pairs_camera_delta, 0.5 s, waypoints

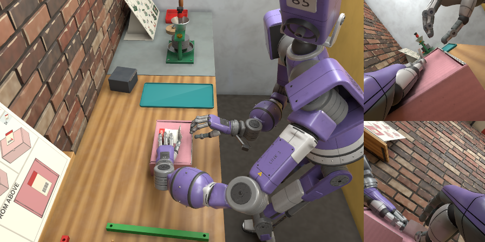R 52 49 1201, -86 36 36, -51 -63 -58, 19, tips 15 29 124, 21 64 126, 4 63 125, -13 64 122. L -51 155 1223, -2 36 93, 4 93 -36, 29, tips 56 -104 74, 27 -143 98, 4 -153 102, -18 -145 98. Base. Camera 1752, -1 -73 -69

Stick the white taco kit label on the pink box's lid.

R: position x=-15 y=-46 z=+43 rotation rx=+1.7 ry=+0.9 rz=-17.7 grip=+1 thumb thumb_x=+0 thumb_y=+0 thumb_z=+0 index index_x=+0 index_y=+0 index_z=+0 middle middle_x=+0 middle_y=+0 middle_z=+0 ring ring_x=+0 ring_y=+0 ring_z=+0 | L: position x=+2 y=+12 z=+6 rotation rx=-3.7 ry=+0.8 rz=-0.8 grip=-15 thumb thumb_x=+0 thumb_y=+1 thumb_z=+1 index index_x=-3 index_y=+9 index_z=+8 middle middle_x=+0 middle_y=+6 middle_z=+6 ring ring_x=+0 ring_y=+5 ring_z=+3 | base forward=-1 left=+0 turn_left=+0.0
